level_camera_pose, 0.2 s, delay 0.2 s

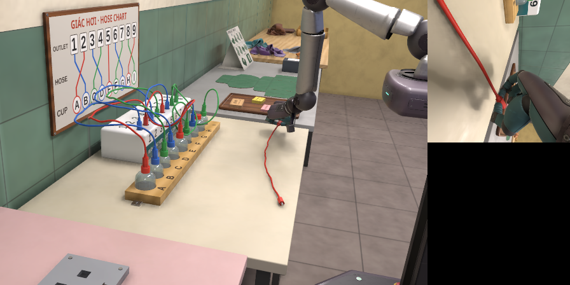R 294 536 1667, 30 68 67, -91 0 41, 2, tips 17 35 105, 18 59 107, 6 45 62, -10 42 56, -22 42 50. Base. Camera 566, 2 35 94, 100 -6 0
R573634667530568567409500541002t500500500i500500500m500500500r500500500l500500500 B500500500

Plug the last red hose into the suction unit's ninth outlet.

R572628667521573565408493537000t500509496i502491496r500501500l501499500
